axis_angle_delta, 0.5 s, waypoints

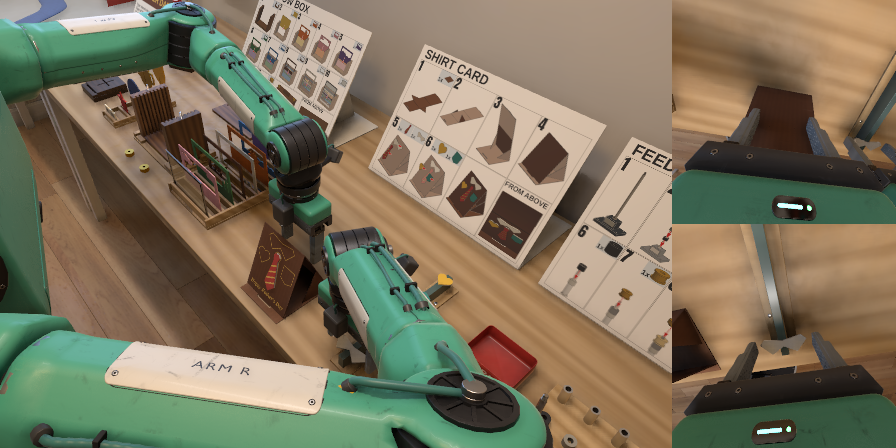R 503 -158 42, 1 0 -100, 24 -97 0, 80. L 504 41 91, 0 1 -100, 27 -96 -1, 70. Base. Camera 266 -572 751, 33 65 -68, 90 -44 1

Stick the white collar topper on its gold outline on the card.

right position: 0.0 0.0 0.0; gripper: 7.4
left position: 0.0 0.0 0.0
base: 0.0 0.0 0.0
